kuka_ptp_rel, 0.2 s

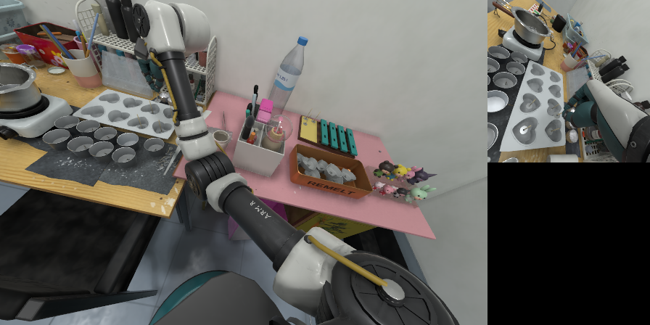R joints 80 -1 83 14 -100 -16, 741 -171 126, 13 3 -99, 90 41 13, 0, tips 15 41 124, 16 55 125, 6 44 71, -10 41 63, -21 39 57. Torso joints 91. Base. Head -38 36. Camera 231 -56 429, 39 -50 -78, -57 -79 22

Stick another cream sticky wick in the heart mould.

PTP_REL {A1 2.23, A2 -2.41, A3 -6.12, A4 -1.64, A5 2.28, A6 -0.80}
